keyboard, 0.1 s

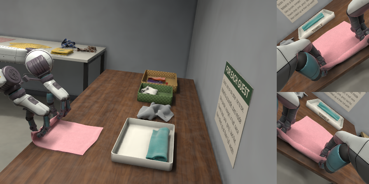R -371 556 972, -2 100 0, 100 2 -9, 1, tips 22 47 152, 29 69 154, 6 68 154. L -342 557 1148, -3 100 0, -97 -3 22, 2, tips 22 -47 153, 30 -70 155, 6 -68 155. Base. Camera 1402, 3 33 94, 100 -9 0

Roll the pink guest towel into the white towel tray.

R> d3 i1 j3 x1 L> d2 j2 x2
